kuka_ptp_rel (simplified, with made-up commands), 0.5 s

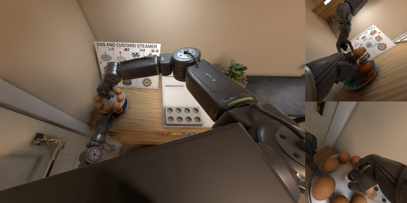R joints 80 5 -100 79 77 -43 8, 494 150 136, 0 -3 -100, 34 94 -3, 34, tips 12 16 104, 21 62 106, 5 63 106, -9 36 47, -18 35 42. L joints -37 12 -2 126 48 -15 -30, 370 159 66, 56 -30 -77, -78 11 -61, 0, tips 28 -65 79, 24 -92 102, 4 -33 53, -8 -32 50, -19 -32 46. Torso joints 799. Base. Head -15 60. Camera 117 -16 632, 48 -13 -87, -26 -97 0

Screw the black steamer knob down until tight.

R: PTP_REL {A1 -3.89, A2 -15.92, A3 10.73, A4 -36.47, A5 25.19, A6 -31.81, A7 -72.17}
R: GRIP(30.2)
R: SET_thumb({thumb_x 1.6, thumb_y 5.2, thumb_z 0.1})
R: SET_index({index_x -0.7, index_y 1.9, index_z -0.9})
R: SET_middle({middle_x 0.0, middle_y -5.2, middle_z -0.9})
R: SET_ring({ring_x 0.1, ring_y -2.2, ring_z 9.2})
R: SET_little({little_x 0.7, little_y -2.0, little_z 8.0})
L: PTP_REL {A1 -0.02, A2 -0.06, A3 0.04, A4 0.09, A5 -0.05, A6 -0.10, A7 0.02}
